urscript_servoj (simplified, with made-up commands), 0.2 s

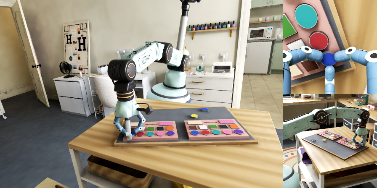R joints 91 67 32 10 81 29, -31 -706 25, 0 0 -100, -52 -85 0, 24, tips 0 -22 132, 15 9 133, -17 10 133. Torso joints 235. Base. Camera 287 -1187 384, -44 84 -33, 89 44 -9
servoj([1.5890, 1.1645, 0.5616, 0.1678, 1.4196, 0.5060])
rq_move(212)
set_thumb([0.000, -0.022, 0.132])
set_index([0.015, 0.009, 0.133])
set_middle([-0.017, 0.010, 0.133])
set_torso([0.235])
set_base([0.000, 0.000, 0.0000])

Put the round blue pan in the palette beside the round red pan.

servoj([1.5893, 1.1633, 0.5655, 0.1678, 1.4165, 0.5053])
rq_move(238)
set_thumb([0.000, -0.018, 0.130])
set_index([0.012, 0.006, 0.130])
set_middle([-0.014, 0.007, 0.130])
